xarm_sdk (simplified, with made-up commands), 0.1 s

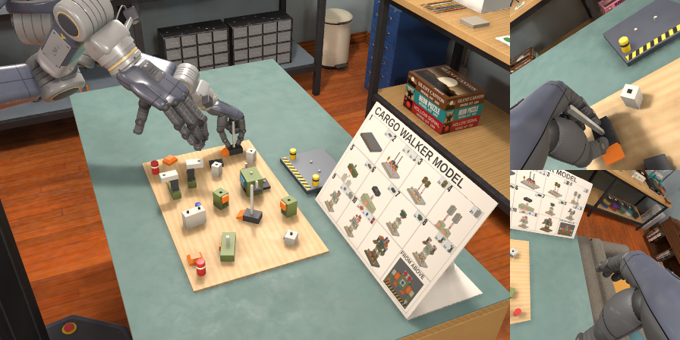R 483 -61 411, 0 0 -100, 100 0 0, 96, tips 15 -12 123, 21 106 124, 4 106 125, -13 107 122, -28 104 102. L 427 484 39, 10 -14 -99, -80 -60 0, 7, tips 15 -31 124, 15 -63 126, 6 -44 74, -10 -40 66, -21 -39 60. Base. Camera 828 -809 914, -20 78 -59, 97 25 -1
right.set_servo_cartesian([482.8, -61.4, 411.0, -179.9, 0.1, 90.0])
right.set_gripper_position(850)
right.move_thumb(14.9, -12.0, 123.1)
right.move_index(21.1, 105.6, 124.2)
right.move_middle(3.9, 106.3, 125.3)
right.move_ring(-12.6, 106.7, 121.6)
right.move_little(-28.1, 104.4, 102.2)
left.set_servo_cartesian([427.2, 484.3, 39.5, -179.8, -9.8, -53.5])
left.set_gripper_position(63)
left.move_thumb(14.8, -31.0, 124.2)
left.move_index(15.2, -62.5, 125.6)
left.move_middle(6.4, -43.6, 73.9)
left.move_ring(-9.6, -40.3, 65.9)
left.move_little(-20.9, -39.3, 59.6)
base.move(0.0, 0.0, 0.0)

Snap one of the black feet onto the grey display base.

right.set_servo_cartesian([482.9, -61.3, 411.0, -179.8, 0.2, 90.0])
left.set_servo_cartesian([427.4, 484.2, 39.7, -179.8, -9.8, -53.5])
left.set_gripper_position(16)
left.move_thumb(14.8, -35.0, 124.2)
left.move_index(15.7, -57.4, 125.5)
left.move_middle(6.3, -43.6, 74.1)
left.move_ring(-9.7, -40.3, 66.1)
left.move_little(-21.2, -39.7, 59.3)
base.move(0.1, 0.1, 0.0)
